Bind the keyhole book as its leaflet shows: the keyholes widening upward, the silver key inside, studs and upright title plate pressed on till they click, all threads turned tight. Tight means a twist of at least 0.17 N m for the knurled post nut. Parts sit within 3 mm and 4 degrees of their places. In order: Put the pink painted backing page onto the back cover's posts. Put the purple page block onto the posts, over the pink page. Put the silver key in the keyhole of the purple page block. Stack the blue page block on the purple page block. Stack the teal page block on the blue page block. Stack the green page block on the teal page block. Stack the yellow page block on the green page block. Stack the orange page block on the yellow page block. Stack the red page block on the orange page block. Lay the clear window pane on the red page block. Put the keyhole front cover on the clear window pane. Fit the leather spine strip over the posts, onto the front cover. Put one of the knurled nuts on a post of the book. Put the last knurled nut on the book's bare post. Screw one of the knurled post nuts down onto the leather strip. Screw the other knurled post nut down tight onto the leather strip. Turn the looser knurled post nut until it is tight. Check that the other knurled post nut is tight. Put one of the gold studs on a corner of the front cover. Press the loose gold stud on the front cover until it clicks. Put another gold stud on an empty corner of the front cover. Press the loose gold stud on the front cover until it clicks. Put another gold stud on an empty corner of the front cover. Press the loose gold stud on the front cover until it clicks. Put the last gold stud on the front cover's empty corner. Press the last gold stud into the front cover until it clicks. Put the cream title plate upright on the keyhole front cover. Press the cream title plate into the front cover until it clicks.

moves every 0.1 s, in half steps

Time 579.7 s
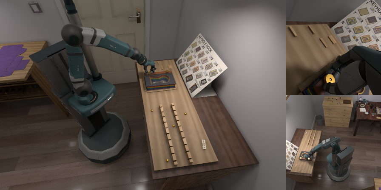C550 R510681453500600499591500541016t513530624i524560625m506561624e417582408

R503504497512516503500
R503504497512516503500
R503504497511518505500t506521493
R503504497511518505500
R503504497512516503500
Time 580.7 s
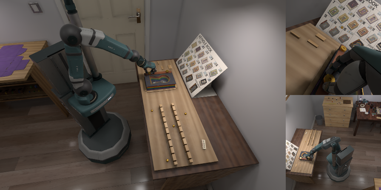C550 R511681453497598519599500514016t515530624i524561625m506560623e416582407

hold
Rt502516495i499492497m500495498
Rt501505499i500497500m500498500
Rt500499500i500501500m500501500
Rt500497500i499503500m500503500
R500504500t500496500i500505500m500506501
Rt500494500i500509500m500509501
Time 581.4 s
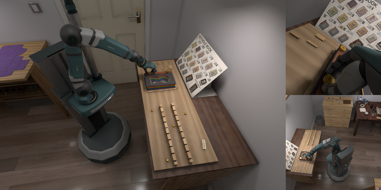C550 R511681453498598519599500513023t515527624i524565626m506564623e416582407

Rt500494500i500506500m501510502
Rm501510502
Rt500496500m501509502
R500504502496494499500t500498500m501508502
R501504504490486500500t500501500m501507503
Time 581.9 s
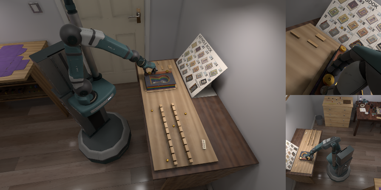C550 R511681453498598517599499516035t515521624i524570625m507572624e416582407

R501504504488484499500t500503500i500499500m500503502
R499504504488484499500t500511498i500495499m499497500
R499504506488484497500t501517496i499492498m499493498
R499504506488482497500t501516496i499492498m500492498
R499502504488482497500t500494502i501505501m500501502
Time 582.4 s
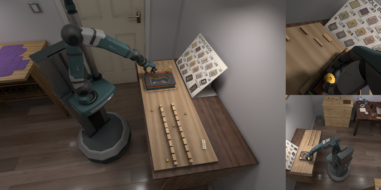C550 R510681453498600506595500531019t516530623i523563624m506565623e417582408

R501500504488484497500t499492502i501507501
R501502504489484495500t499491502i501507501
R499502504489484495500t499493501i500502501
R498504501489484495500
R498504501489482495500i500499500
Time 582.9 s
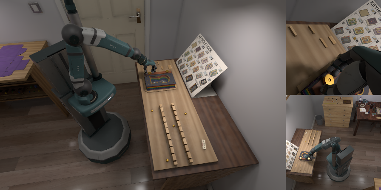C550 R511681453502600497589500545032t517523625i524570626m506570626e417582408

R496504501489482495500
R498504501491484494500t497496500
R498504501491484494500
R498504501491484494500
R498504501493490496500t498498500
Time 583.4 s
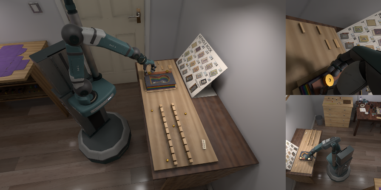C550 R511681453508599489582500557034t515521625i524570625m506570626e417582408

Rt498499500
Rt498500500
Rt499504500i500495500m500494500
Rt500505500
Rt501506500i500494500m500494500
R500504500t501506500i500494500m500494500
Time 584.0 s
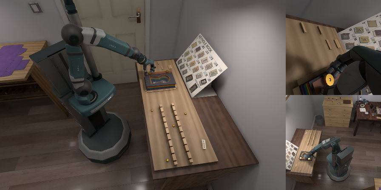C550 R511681453508599488581500558026t514523625i524565626m506564626e417582408

Rt501506500i500494500m500494500
R500504500500500498500t501507500i500494500m500494500
Rt501507499i500499499m500500499
Ri499497499m500496498
Rt502513496i498493497m500492496
